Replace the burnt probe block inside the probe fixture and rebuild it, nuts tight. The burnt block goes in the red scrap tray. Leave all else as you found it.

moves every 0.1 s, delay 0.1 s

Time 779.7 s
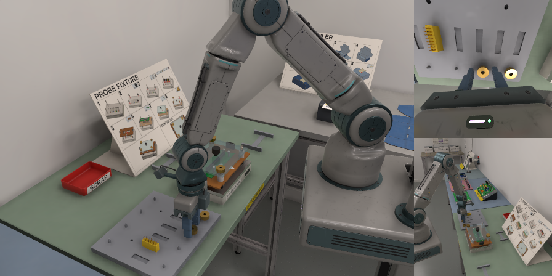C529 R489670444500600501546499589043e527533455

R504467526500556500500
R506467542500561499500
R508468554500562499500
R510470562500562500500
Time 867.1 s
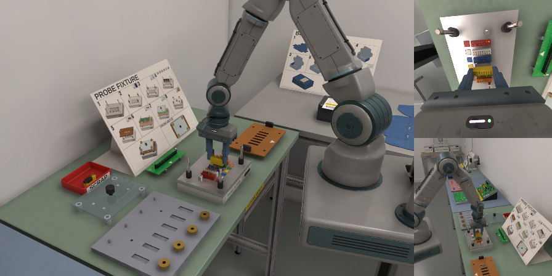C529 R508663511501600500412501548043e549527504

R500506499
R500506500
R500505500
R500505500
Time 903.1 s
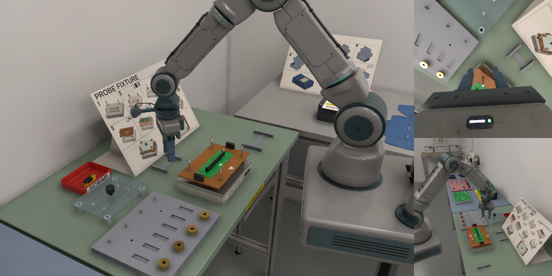C529 R468649495501600500474500597044e533532487

R435513476500531500500
R437512476500530500500
R440512479500530501500
R453515484500528501500
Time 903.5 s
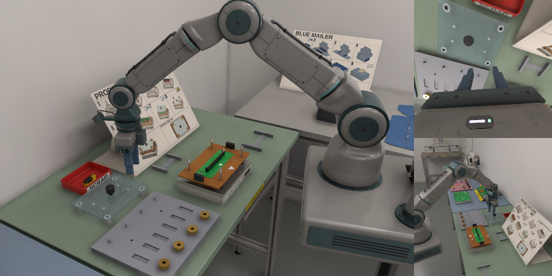C529 R442654486501600500518500598044e515548479

R472520490500523501500
R488519496500515501500
R496513500500507501500
hold
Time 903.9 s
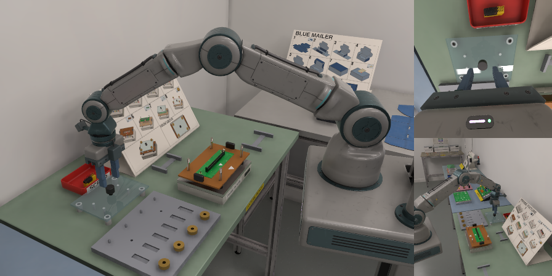C529 R428661480501600500548499588044e506563473

R500501501
hold
hold
R500508500
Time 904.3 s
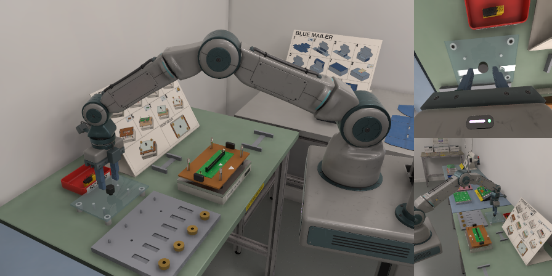C529 R428662481500600500550499587044e506564473

R500516500
R500519500501500500500
R500516501
R500509500
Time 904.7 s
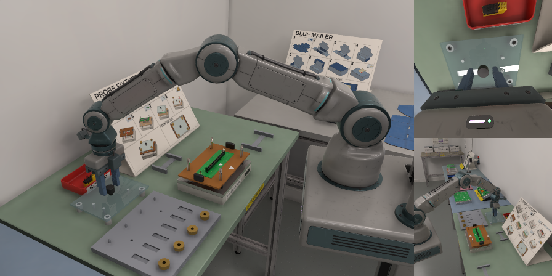C529 R428669481500600501550499587044e504568473

hold
hold
R500500500500500500474
hold
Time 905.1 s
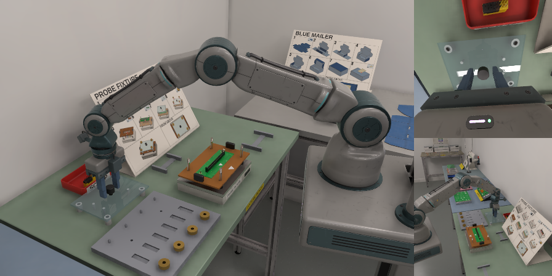C529 R428670481500600501550499587041e504568473

hold
hold
hold
R501500500500500500490
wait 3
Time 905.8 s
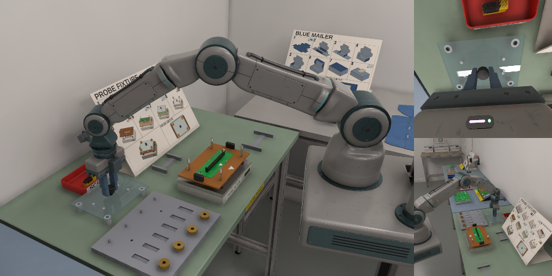C529 R428670481500600501550499587025e504568473

R500489500
R501477501
R508460503
R519451507
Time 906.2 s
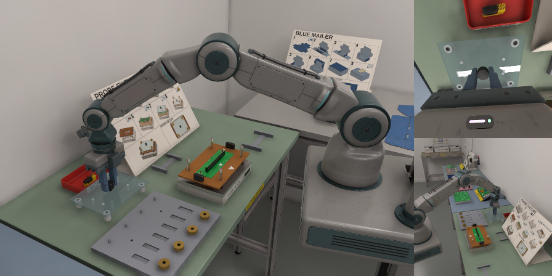C529 R429662481500600501550499587025e507562473

R532449512
R544454516
R552463519500499499500
R557471521
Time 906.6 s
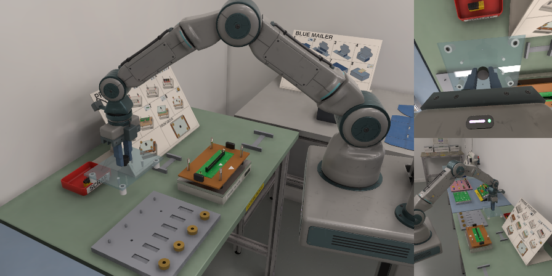C529 R442645486500600501550499587025e517546474

R560480522
R562487523
R564492523
R564495524500499500500
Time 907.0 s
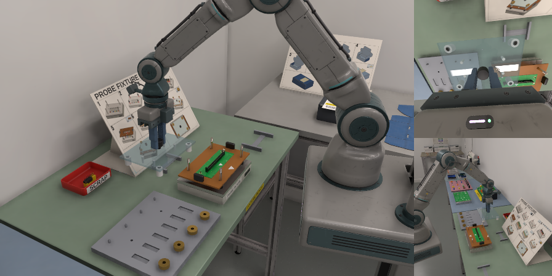C529 R470637496500600501549499587025e538525478

R564496524
R562496523
R558496521500500499500
R550498519
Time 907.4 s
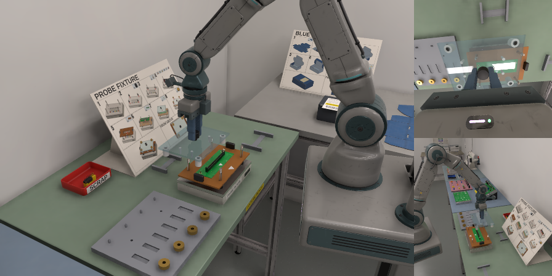C529 R496636505499600500548500588025e554516480

R535506513
R519514508
R507514503
R502509501
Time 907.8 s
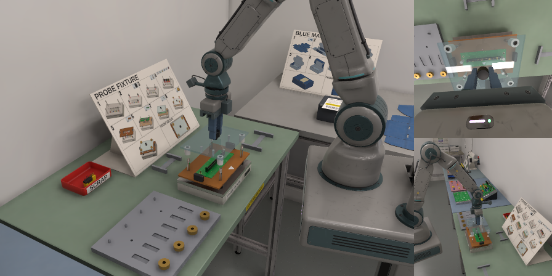C529 R506639509500600500548500587025e558515481

hold
hold
hold
R500500500500499500500
R500503500
